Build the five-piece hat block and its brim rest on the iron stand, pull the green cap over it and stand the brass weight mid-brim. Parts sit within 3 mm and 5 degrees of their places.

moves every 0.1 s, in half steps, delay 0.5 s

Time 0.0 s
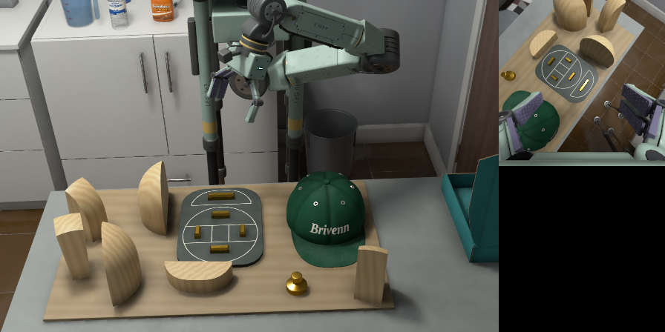C537 R486702581465591476439497579120e577693630

hold
B500498500
B501491500
B503483500
B505475500
B506469500
B506464500
B506462500
B507463500
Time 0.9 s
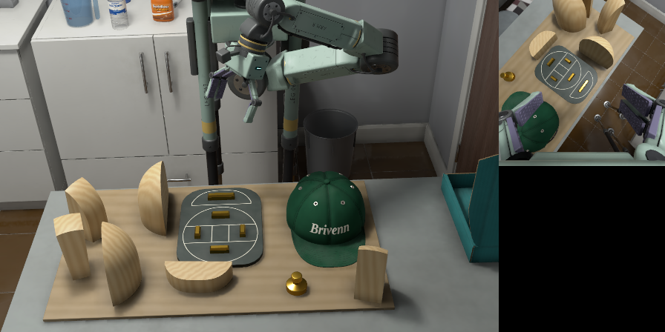C537 R484702581465591476439497579120e576693630

B506466500
B505470500
B504476500
B503484500
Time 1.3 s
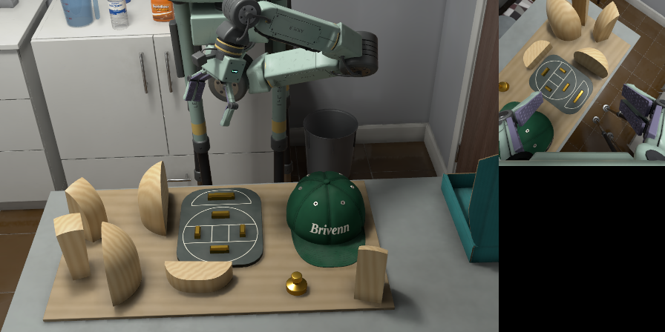C537 R470702578465591476439497579120e563693627

B502492500
hold
hold
hold
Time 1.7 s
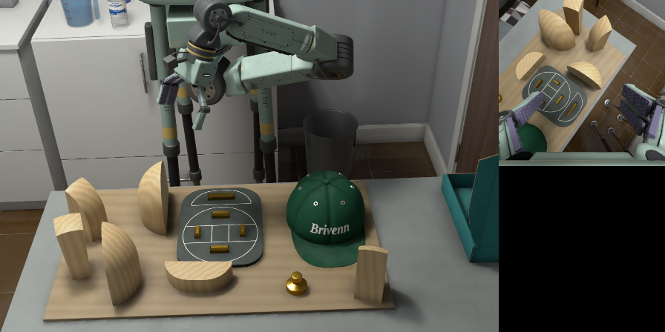C537 R455702575465591476439497579120e548693624

hold
hold
R482508495496494495462
R459518489491488491500
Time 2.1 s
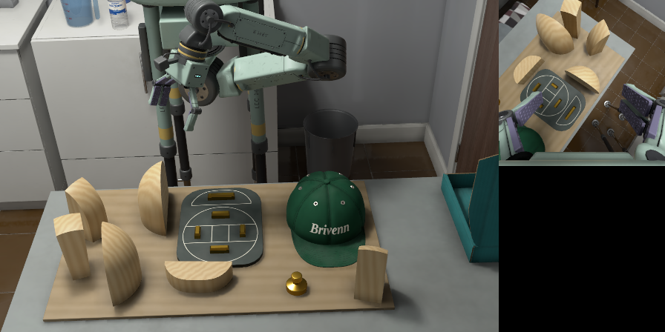C537 R453702574465591476439497579120e543693623

R432528484489482487500e462446463
R413538478489476487500e441454422
R396544473491474495500e426484381
R384548472497474508500e418516364
R381548472502476517500e411536370
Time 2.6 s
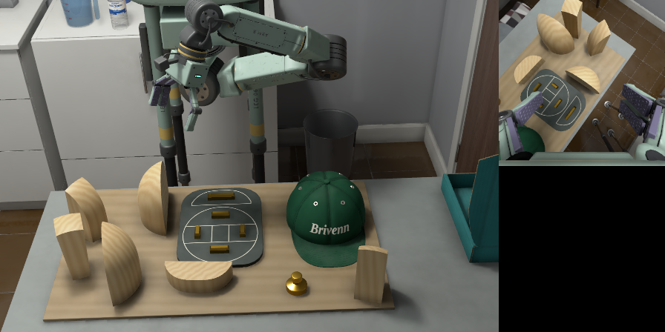C537 R451702573466591475437498578120e543691623

R384550472503478521500e416532397
R403554474504484518500e436518433
R430554475504488513500e457512459
R458548478502494508500e476514474
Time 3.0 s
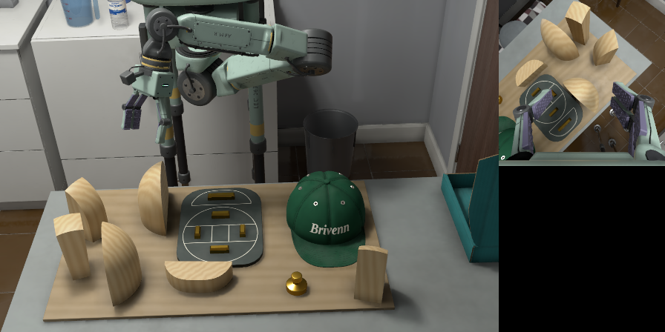C537 R434710569478591464426509566092e531683607

R478538482e488516484
R491522491
R498506496
hold
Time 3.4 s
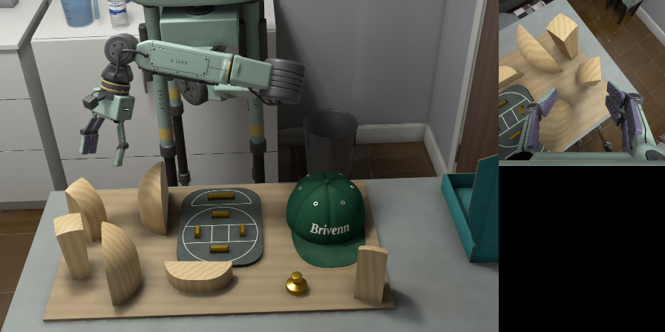C537 R410721563474589463416498554082e514687585

hold
R496514493
R493530486
R488544481
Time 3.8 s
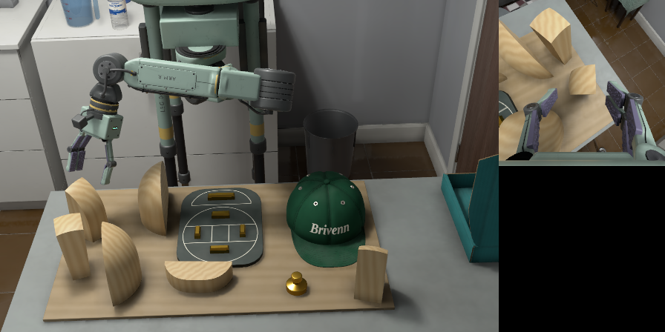C537 R403729560472588463415495552082e510690581

R485548478499500503500
R482552478
R485550478
R487542482
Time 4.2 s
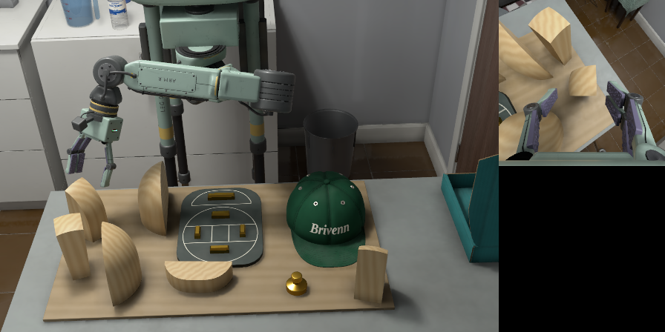C537 R403731559472588463415495552082e510690581

R489530487
R495514494
hold
hold
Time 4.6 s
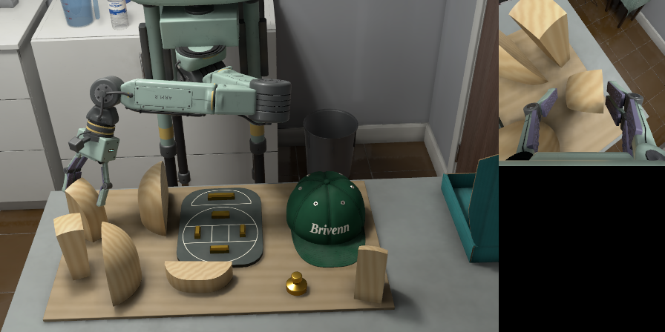C537 R400742554471588462415494552082e508694578

R500500500500500500460
R500500500500500500460
R500500500500500500460
R500500500500500500460
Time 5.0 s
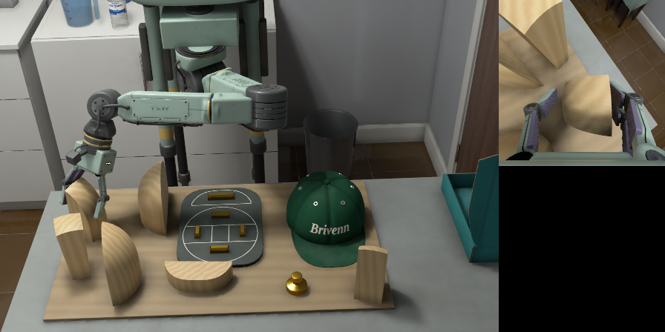C537 R398747552471588462415494552082e506697576

R500500500500500500460
R500500500500500500460
R500500500500500500490
R500500500500500500490
R500500500500500500490
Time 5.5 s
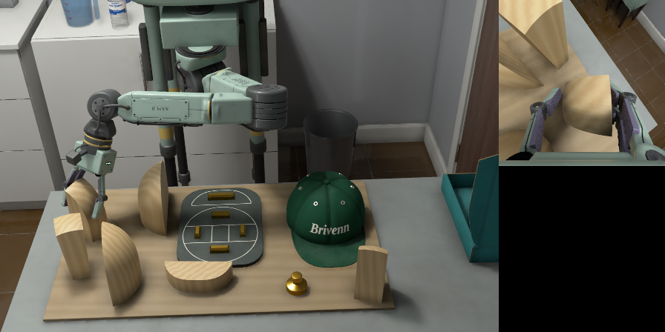C537 R398747552471588462415494552067e506697576

hold
hold
hold
hold
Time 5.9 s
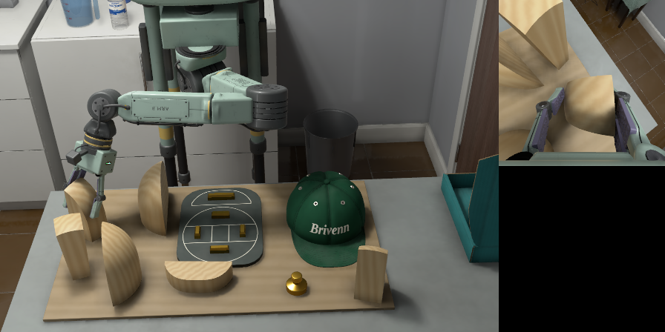C537 R398747552471588462415494552060e506697576

R500482500
R502458499
R507428496
R514408493500498500500
R531398482500494500500
R550408471500490500500
R574436459500486500500e539494530
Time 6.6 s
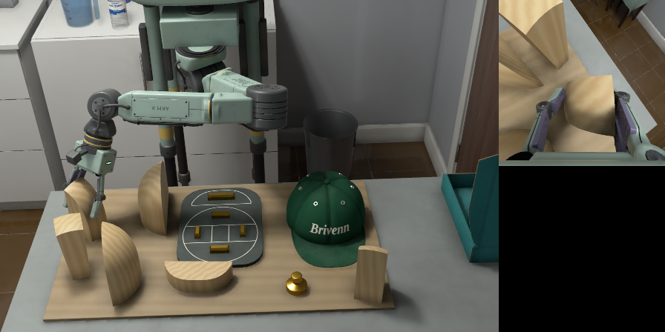C537 R398746552471588462415494552059e506697576

R592468451500484500500
R606490448500480500500
R615498452500478500500
R619502461499478498500
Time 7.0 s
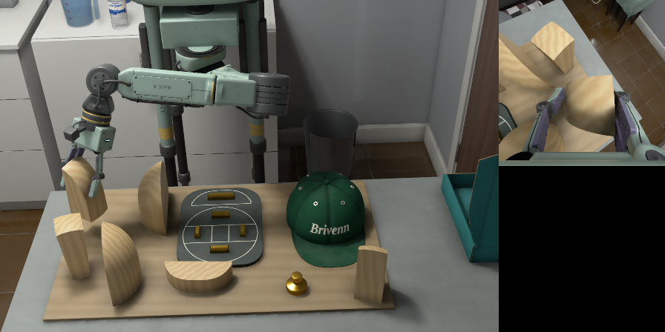C537 R401728550472588462414494550059e508690580

R625502472499476498500
R624502488500476500500
R625502501500478500500e561528570
R622502513500478500500e557530575
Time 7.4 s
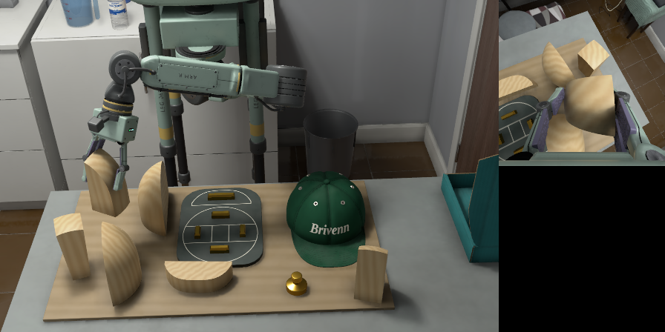C537 R420719540476588459408493540059e519691587

R621504525499478498500
R620506535501478497500
R612510541502480499500
R592528537500484500500
